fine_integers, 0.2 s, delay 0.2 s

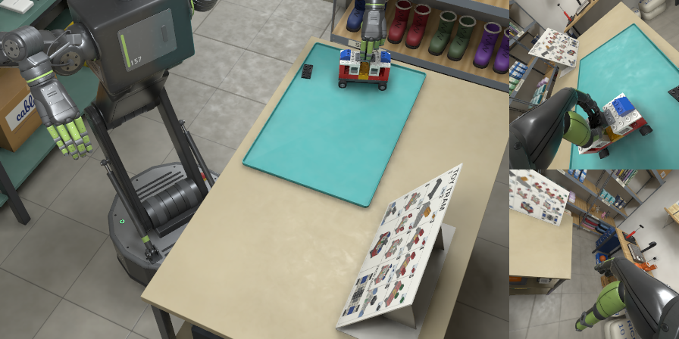R 366 -328 1262, 0 0 -100, 100 0 0, 96, tips 15 -12 123, 21 106 124, 4 106 125, -13 107 122, -28 104 102. L 301 637 947, 3 1 -100, -73 68 -1, 25, tips 15 -27 124, 24 -68 125, 6 -68 125, -10 -43 56, -22 -42 51. Base. Camera 1391 -532 2323, -52 34 -78, 58 81 -3
36568,-32804,126240,-22220,-22182,-48,9600,1498,-1206,12306,2111,10565,12424,396,10633,12532,-1253,10669,12162,-2814,10436,10223,30061,63736,94678,-12428,28556,-10,2541,1535,-2746,12358,2389,-6798,12491,587,-6778,12458,-1008,-4258,5574,-2201,-4214,5065,0,0,0

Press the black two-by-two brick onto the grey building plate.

36673,-32613,126278,-22227,-22189,-9,9600,1492,-1200,12307,2112,10562,12425,393,10631,12533,-1256,10666,12164,-2816,10434,10224,30052,63767,94336,-12386,28675,20,1268,1537,-2638,12361,2374,-6901,12491,598,-6882,12458,-1058,-4211,5631,-2162,-4215,5052,2,4,1
